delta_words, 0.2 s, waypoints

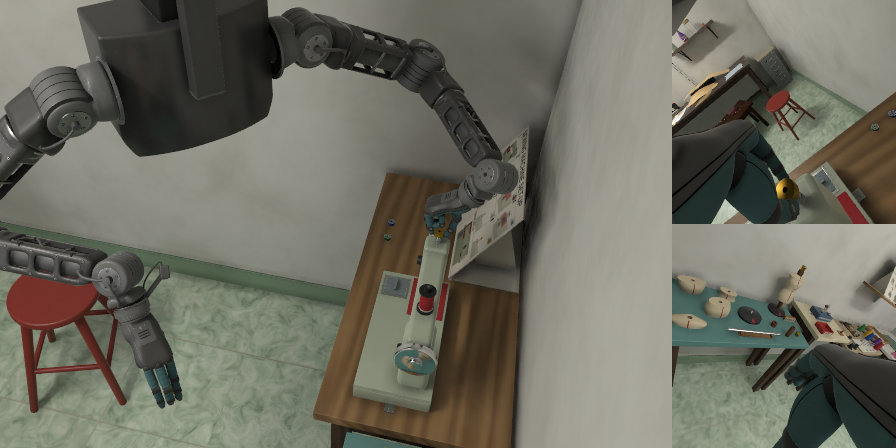R -315 1085 736, 0 100 0, 52 0 -86, 96, tips 15 -12 123, 21 106 124, 4 106 125, -13 107 122. L 262 1081 1140, 1 100 -4, 96 -2 -28, 10, tips 15 -28 124, 15 -62 125, 7 -45 62, -10 -43 56. Base. Camera 1355, 1 68 73, 100 -2 0

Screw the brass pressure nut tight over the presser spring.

R right 0 tipaway 0 L up 1 cw 22 tipright 1 close 10t500484495i502515495r500500500 B500500500
